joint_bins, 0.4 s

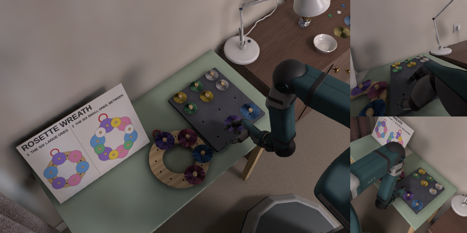R joints -13 87 113 -81 65, 496 142 874, 43 67 -61, 84 -55 0, 26, tips 15 18 124, 15 75 125, 6 44 74. Torso joints 872. Base. Camera 117 671 2132, 40 -28 -87, -59 -81 -1

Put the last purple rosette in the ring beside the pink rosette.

156 134 122 127 128 70 128 128 128 128 128 128 128 128 128 128 128 128 128
